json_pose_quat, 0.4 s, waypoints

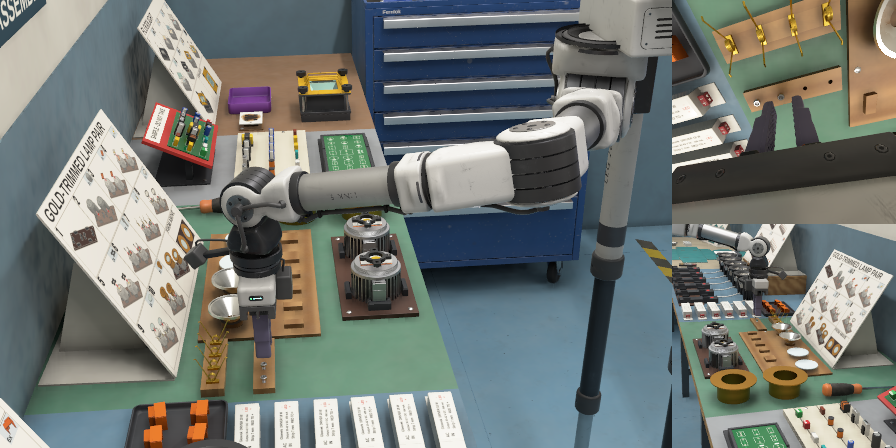R 758 173 50, -1 -1 -100, -9 -100 1, 20. Base. Camera 766 1242 741, -10 -90 -43, -99 12 -2
{"arm": {"position": [0.758, 0.173, 0.050], "rotation": [0.007, 0.999, -0.043, -0.006], "gripper": 0.020}, "base": [0.000, 0.000, 0.000]}

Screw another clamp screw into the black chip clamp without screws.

{"arm": {"position": [0.761, 0.177, 0.025], "rotation": [0.003, 1.000, -0.027, -0.003]}}
